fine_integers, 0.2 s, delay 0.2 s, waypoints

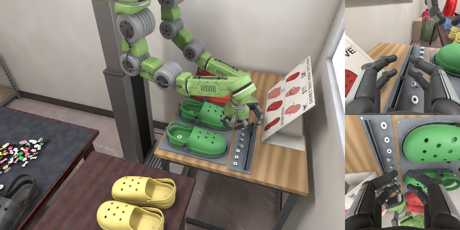R 504 -221 154, -4 31 -95, -100 3 5, 18, tips 18 -17 146, 18 17 146, -18 18 147, -18 -18 147. L 582 -124 81, 33 -88 -34, -94 -32 -10, 23, tips 18 20 147, 18 -20 147, -18 -20 147, -18 20 146. Base. Camera 549 -1043 898, -28 70 -66, 94 34 -3
50417,-22132,15369,-20298,21089,3814,1817,1842,-1697,14625,1842,1721,14617,-1842,1778,14661,-1842,-1761,14651,58244,-12394,8143,17190,-13316,13015,2344,1837,1975,14673,1842,-1969,14690,-1842,-1968,14673,-1842,1981,14646,0,0,0

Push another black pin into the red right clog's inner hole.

50369,-22065,15425,-20337,21036,3828,1830,1842,-1612,14656,1842,1650,14644,-1842,1850,14652,-1842,-1757,14656,58895,-12631,7539,17952,-11536,12956,2303,1837,1977,14669,1842,-1975,14685,-1842,-1976,14669,-1842,1896,14639,45,-1,-1
